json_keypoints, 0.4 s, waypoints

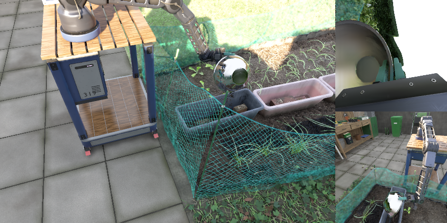R 246 821 577, 80 48 37, -45 6 89, 17. Camera 1396 -17 1478, -65 22 -73, 31 95 1
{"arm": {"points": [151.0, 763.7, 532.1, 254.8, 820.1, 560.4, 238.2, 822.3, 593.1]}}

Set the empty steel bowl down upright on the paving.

{"arm": {"points": [132.4, 766.4, 524.0, 227.3, 823.6, 571.2, 216.1, 825.0, 587.7]}}
